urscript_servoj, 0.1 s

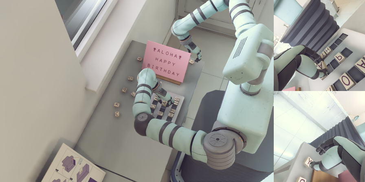R joints 54 80 -79 104 140 -99 -104, 297 -361 57, 0 0 -100, -95 30 0, 32, tips 13 17 104, 18 61 105, 3 62 105. L joints 77 12 -85 69 144 -103 -81, 345 -41 49, 0 0 -100, 100 0 0, 21, tips 12 -22 104, 18 -55 106, 3 -56 105. Torso joints 288. Base. Camera 134 608 1403, 24 -43 -87, -92 -39 -6
servoj([0.9476, 1.3918, -1.3866, 1.8153, 2.4470, -1.7217, -1.8108]) # right
rq_move(154) # right
set_thumb([0.013, 0.017, 0.104]) # right
set_index([0.018, 0.061, 0.105]) # right
set_middle([0.003, 0.062, 0.105]) # right
servoj([1.3402, 0.2115, -1.4834, 1.2026, 2.5116, -1.8054, -1.4077]) # left
rq_move(189) # left
set_thumb([0.012, -0.022, 0.104]) # left
set_index([0.018, -0.055, 0.106]) # left
set_middle([0.003, -0.056, 0.105]) # left
set_torso([0.288])
set_base([0.000, 0.000, 0.0000])

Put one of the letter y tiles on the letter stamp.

servoj([0.9472, 1.3921, -1.3866, 1.8160, 2.4459, -1.7210, -1.8107]) # right
set_middle([0.003, 0.063, 0.105]) # right
servoj([1.3386, 0.2141, -1.4836, 1.2061, 2.5099, -1.8044, -1.4079]) # left
rq_move(236) # left
set_thumb([0.012, -0.027, 0.104]) # left
set_index([0.018, -0.051, 0.105]) # left
set_middle([0.003, -0.055, 0.105]) # left
set_base([0.000, 0.000, 0.0001])
